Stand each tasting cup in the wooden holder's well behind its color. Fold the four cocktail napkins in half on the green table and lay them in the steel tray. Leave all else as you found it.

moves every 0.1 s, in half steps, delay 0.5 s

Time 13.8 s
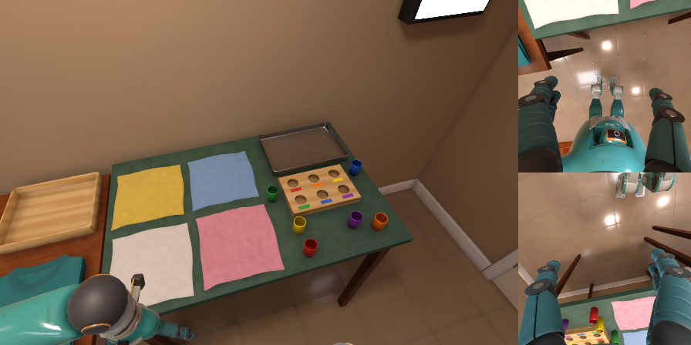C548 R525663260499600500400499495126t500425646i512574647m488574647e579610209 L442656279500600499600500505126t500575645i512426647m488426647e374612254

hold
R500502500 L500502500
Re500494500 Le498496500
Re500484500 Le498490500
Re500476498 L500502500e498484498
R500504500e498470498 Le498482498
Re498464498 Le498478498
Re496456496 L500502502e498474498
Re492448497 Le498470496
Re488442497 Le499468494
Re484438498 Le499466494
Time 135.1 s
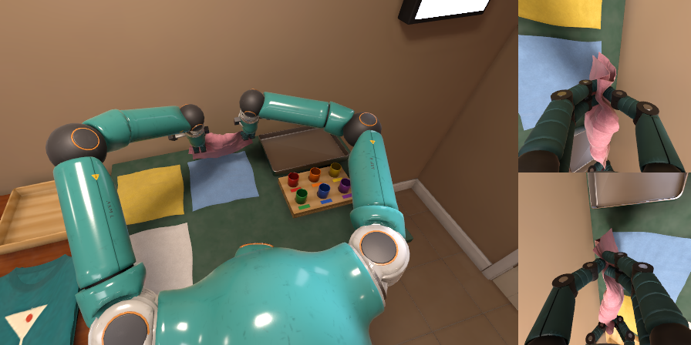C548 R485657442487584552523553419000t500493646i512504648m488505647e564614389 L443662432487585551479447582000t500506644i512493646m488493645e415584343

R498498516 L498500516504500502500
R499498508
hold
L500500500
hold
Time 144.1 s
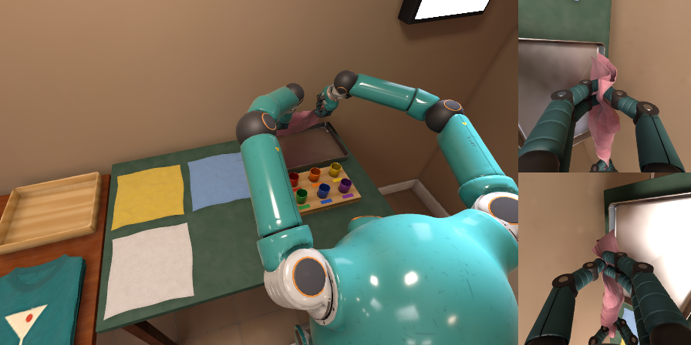C548 R559667481487585551524553419000t500493646i512504648m488505647e630620409 L516671469486586550478449583000t500506644i512493646m488493645e496600372

R507524485492500497500 L505522487492500499500
R506526483492500497500 L505522485492498499500
R506524483492500499500 L505520485492498497500
R506524481492500499500 L504522483492500497500
R506522483492500497500 L502520484492500497500
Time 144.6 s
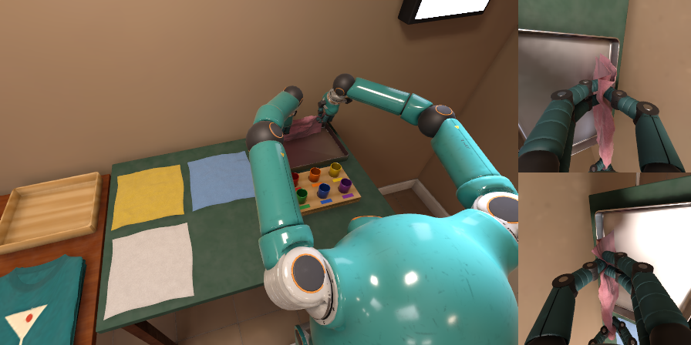C548 R563677482490590542525543413000t500493646i512504648m488505647e627625410 L518681469489591540476459588000t500506644i512493646m488493645e501612377

R506524483492500497500 L502520484492500499500
R506524481492500497500 L502520484492500499500
R506524481492500499500 L504522483492500499500
R506522481494500499500 L504520483494500497500
R506522481494500499500 L504520483494500497500
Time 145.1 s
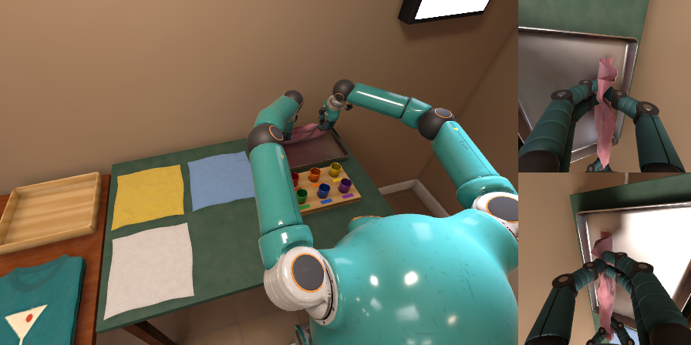C548 R564683477492593535526536410000t500493646i512504648m488505647e628627410 L519686465491594533475465590000t500506644i512493646m488493645e501614377

R506522481494500497500 L504520483494500499500
R506522481492500497500 L506520481492500499500
R506522481492500499500e506502499 L504518482492500499500
R506524479494500499500 L504518483494500497500
R508522479494500499500 L504520483494500497500
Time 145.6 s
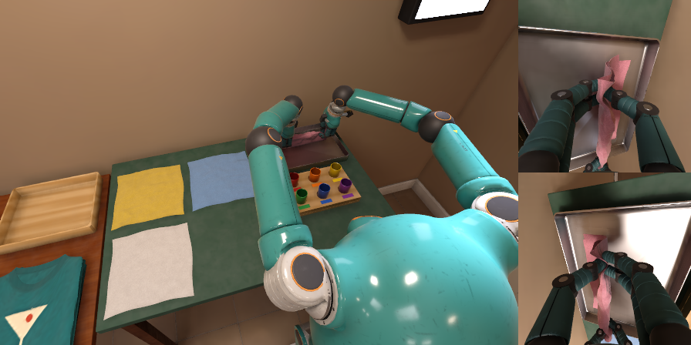C548 R566689472493595529526530408000t500493646i512504648m488505647e629630410 L520691461492596527475472593000t500506644i512493646m488493645e500616377

R508524481494500499500 L504520482492500499500
R506522483494500499500 L506520481492500499500
R504518483494500497500 L505516485
R503512488 L503510492498500498500
R501508494 L500504496
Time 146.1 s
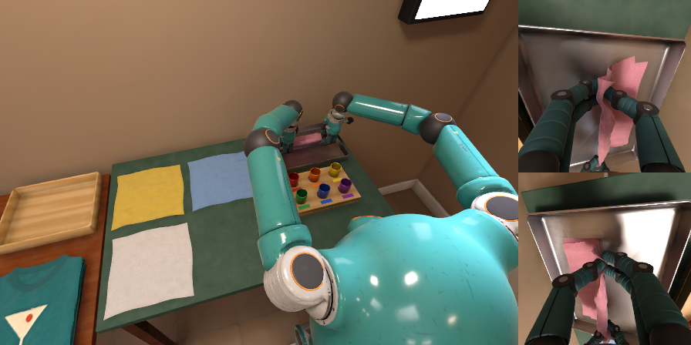C548 R567695467495597523527523407000t500493646i512504648m488505647e631632410 L522696456494598521474479594000t500506644i512493646m488493645e499617378

R502504498
hold
L500500500
L500500500498500500500
L500502502494500499500
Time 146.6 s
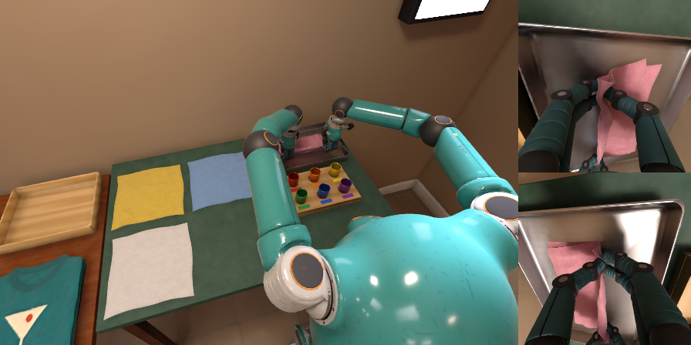C548 R569700463497598518527519406000t500493646i512504648m488505647e632634410 L523701452495599516474483595000t500506644i512493646m488493645e498619378

L500504502492500499500
L498504502490500499500
L498504502490500497500
L498504502490500497500
L498504502490500497500
L498506502490500499500
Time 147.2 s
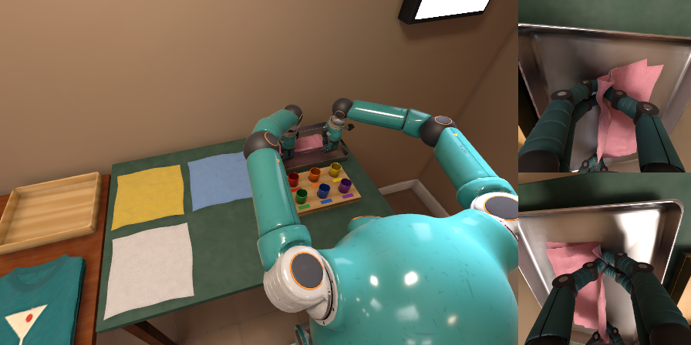C548 R569700462497598518527519406000t500493646i512504648m488505647e633634410 L523701452496599514474485595000t500506644i512493646m488493645e499620378

L500506500490500499500
L500504498494500499500
hold
hold
hold
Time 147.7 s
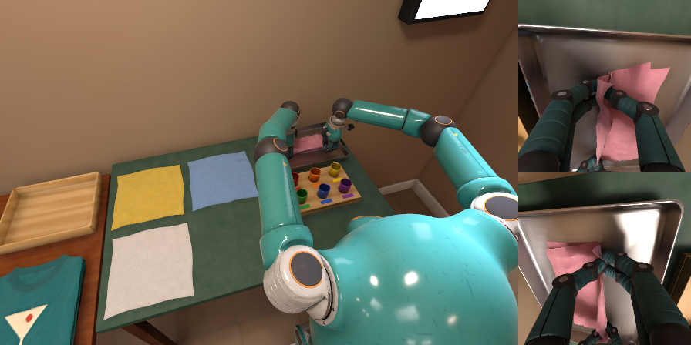C548 R569700462497598518527519406000t500493646i512504648m488505647e633634410 L522702453498600504474496596000t500506643i512493646m488493645e509629380

L498508500t500496498i500504498m500503499
L498510500t500505500i500496499m500496500
L498510500t500515502i500487501m500487501
Lt500518503i500484501m500485501
Lt500518503i500484502m500484502
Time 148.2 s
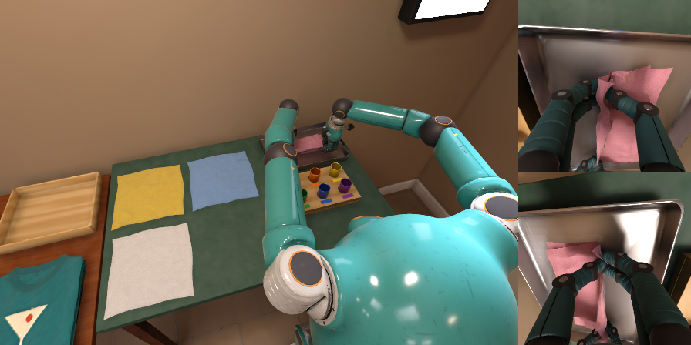C548 R569700462497598518527519406000t500493646i512504648m488505647e633634410 L523702453499600500474500596000t500506643i512493646m488493645e512631380

Lt500515503i500487502m500487502
Lt500512502i500490502m500490502
Lt500509501i500492501m500492501
Lm500494501
hold
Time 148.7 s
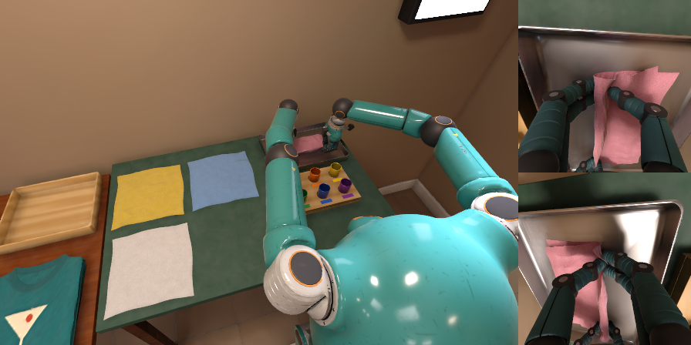C548 R569700462497598518527519406000t500493646i512504648m488505647e633634410 L522702453499600500474499596017t500517644i512483645m488483645e513632380

Lt500501501i500496501m500496502
Lt500500501
Lt500499501i500498501m500497502
Lt500498501
Lt500497500i500500501
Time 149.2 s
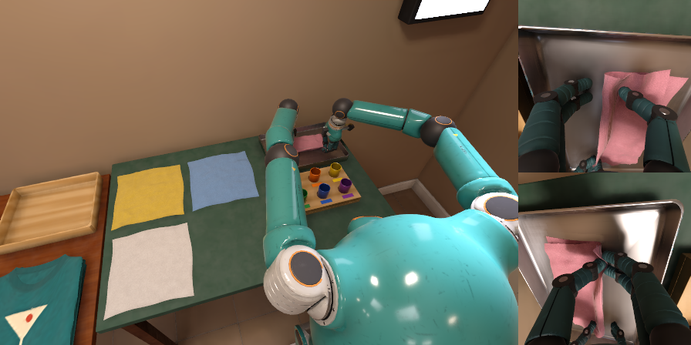C548 R569700462497598518527519406000t500493646i512504648m488505647e633635410 L522702453499600501474499596038t500530645i512474646m488475646e513632380

Lt500496500i500501501m500498501
Rt500511495i500491496m500493497 L500510498t500507500i500491501m500488501
R500500500t500497499i500505499m500506500 L500506498500500500500t500516500i500483500m500479500
Rt500478500i500524500m500522501 L502502498502500500500t500518500i500481500m500478500
R500498498t500473500i500531499m500528500 L502496498t500514499i500484499m500482499
Rt500474500m500524500 L502492498504500502500t500502499i500490499m500489499
R502498498t500485499i500516499m500516499 L500488500t500496500i500500499m500501500
L500488500504500502500i500506500m500508500
R502502496 L500488500i500508500m500509500
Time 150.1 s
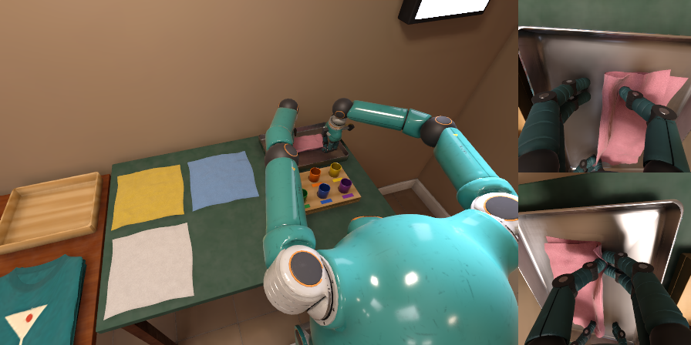C548 R569700462497598518527519406000t500493646i512505647m488506647e633634410 L522701453499600500474499596048t500533646i512469647m488469647e512631380

Rm500502500 L500488500502502500500t500498500m500507500
R500500498 L502490498502500500500
R500500498 L502490498504500500500
L500488498
R502498498 L500488500502500502500
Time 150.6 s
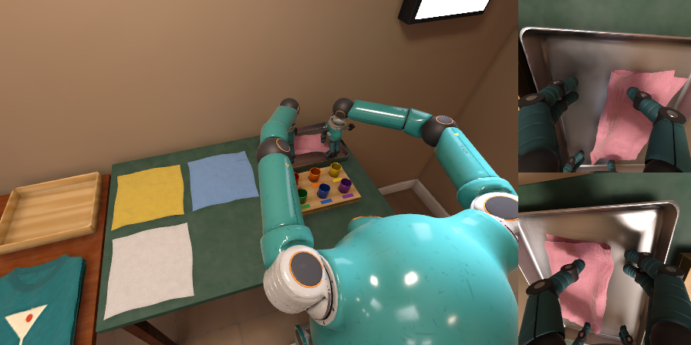C548 R569700462497598519527519406057t500462646i512537647m488536647e633634410 L522699452498600503474496596068t500541646i512456646m488455646e507626379

R502490498 L502490500502500502500
R502482500 L502490500
R500478500498500500500 L500488498504500500500
R500478498 L500488498
R500478498 L498488500502500502500
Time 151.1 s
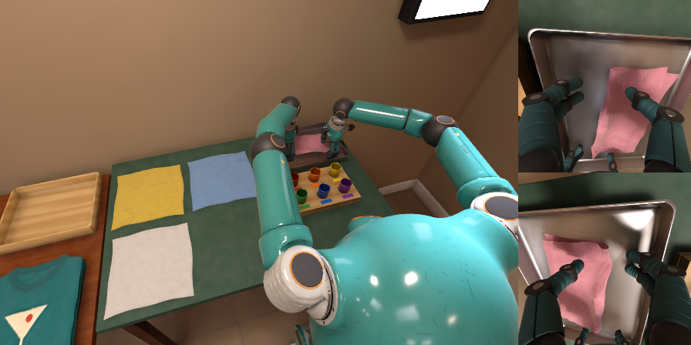C548 R569700461497598519527519406059t500461645i512538646m488538647e634634410 L522696452498600506474494596061t500539646i512462646m488462646e503622379

R500480500 L502492498502500502500
R500480500 L502490498
R500480500 L500488498502500500500
R500480498 L500488500504500500500
R500482500 L500492500
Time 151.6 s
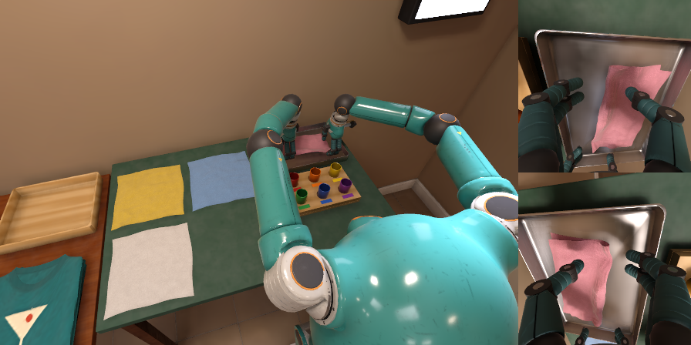C548 R569695461497598518527518405059t500461645i512538646m488538647e634632410 L523693452497600509474491596060t500539646i512462646m488462646e501618378

L500496500
R500498500
hold
hold
L497502508506500503500
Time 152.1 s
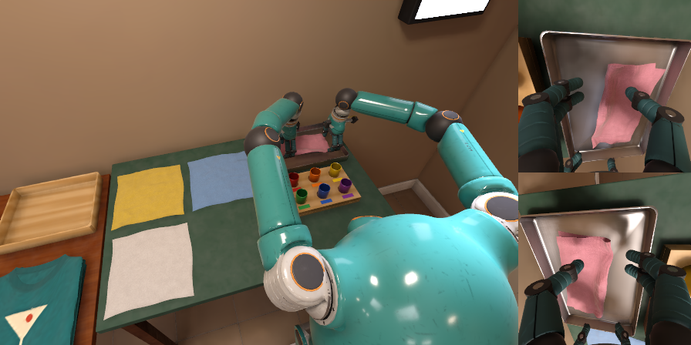C548 R569690461497598518527518405059t500461645i512538646m488538647e635629410 L523690452497599511474488596060t500539646i512462646m488462646e499615377

L494504517515500505500
L492504523521502506500
L491504527523502508500
L492504525521500506500e500486498
L494506523517500504500
L494508519510500503500
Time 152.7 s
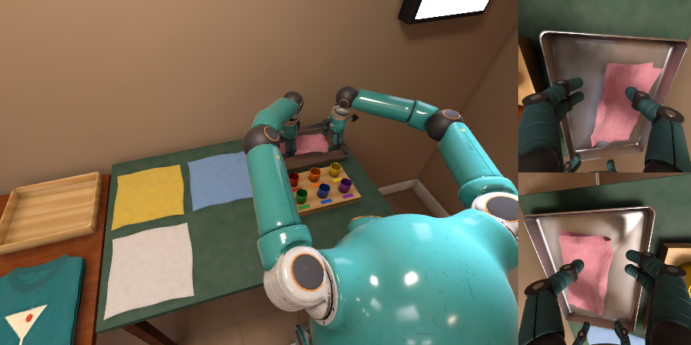C548 R569688461497598518527518405059t500461645i512538646m488538647e635629410 L523689453496599513474486596060t500539646i512462646m488462646e499614377

L495508515506500501500
L495508515504500502500
L497508514
L497510514502500500500
L495510513502500500500
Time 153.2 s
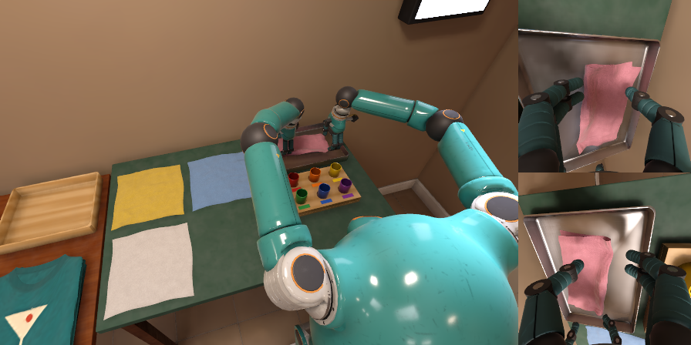C548 R569688461497598518527518405059t500461645i512538646m488538647e635629410 L520690459491595531476468592060t500539646i512462646m488462646e498611376

L495510513
L497512512
L497514510
L497512510
L497510510
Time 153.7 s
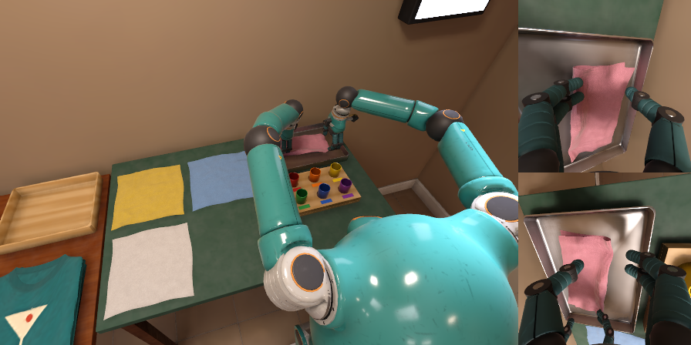C548 R569688461497598518527518405059t500461645i512538646m488538647e635629410 L519693464490593534476464590060t500539646i512462646m488462646e500615377

L497510510
hold
hold
L500492498
L500484496
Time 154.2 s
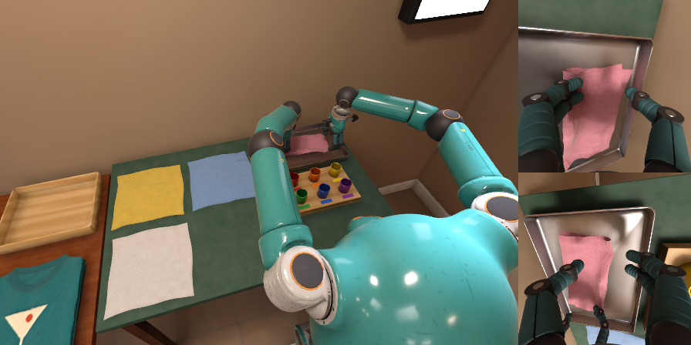C548 R569688461497598518527518405059t500461645i512538646m488538647e635629410 L518696467490593535476464590060t500539646i512462646m488462646e502620378

L502478496
L503478492
L505476487498500500500
L506476481494500499500
L510476475490500497500
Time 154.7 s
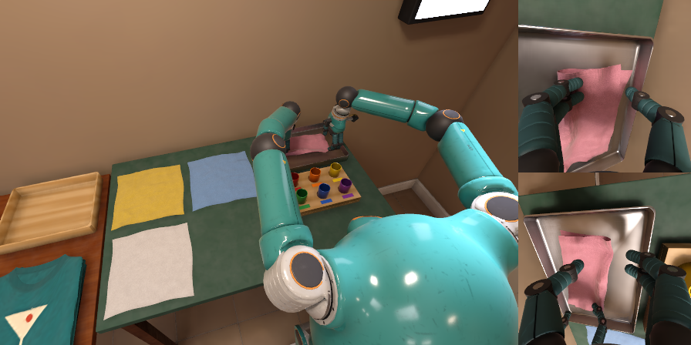C548 R569688461497598518527518405059t500461645i512538646m488538647e635629410 L518696468490593535476464590060t500539646i512462646m488462646e503622379

L509476471487500495500
L509476471488500497500
L507478473490500497500
L508484479492500497500
L505490487494500499500
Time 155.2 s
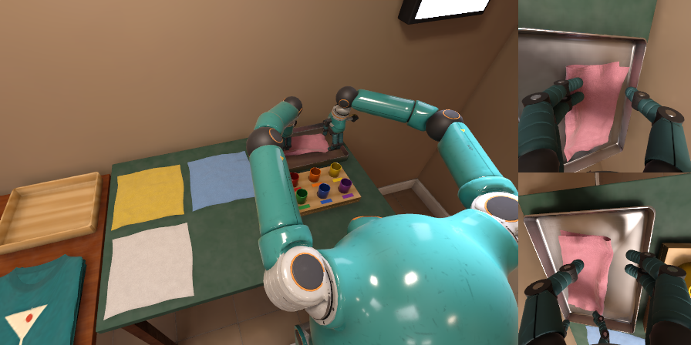C548 R569688461497598518527518405059t500461645i512538646m488538647e635629410 L519690465490594533476465591060t500539646i512462646m488462646e501616378

L503496494
hold
hold
hold
B500501500
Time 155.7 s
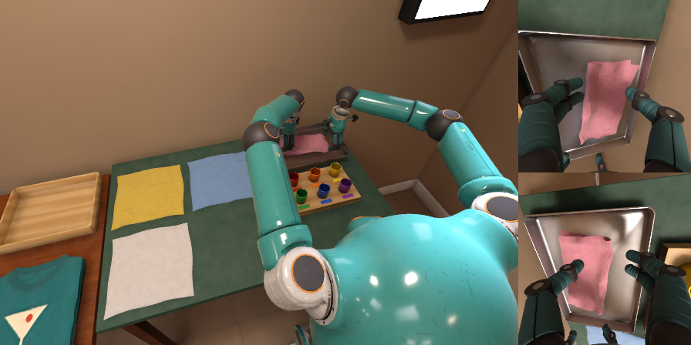C548 R569688461497598518527518405059t500461645i512538646m488538647e635629410 L521684458493597524475475594060t500539646i512462646m488462646e499610376

B500504500
B500507500
L498500498 B500512500
B500516500
B501520500
B501523500
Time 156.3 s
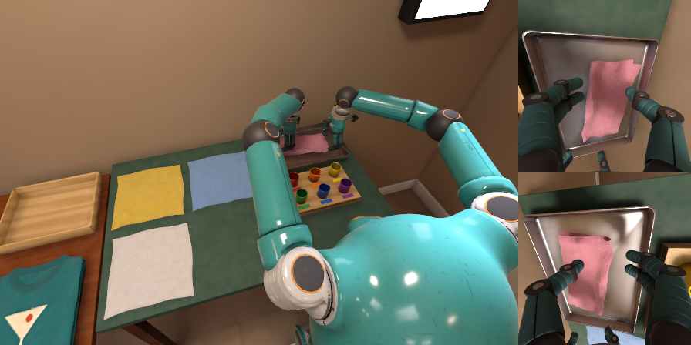C548 R569688461497598518527518405059t500461645i512538646m488538647e634629410 L522684457493597523476476594060t500539646i512462646m488462646e499610376

B501526500
B500529500
B500531500
B501534500
B501535500
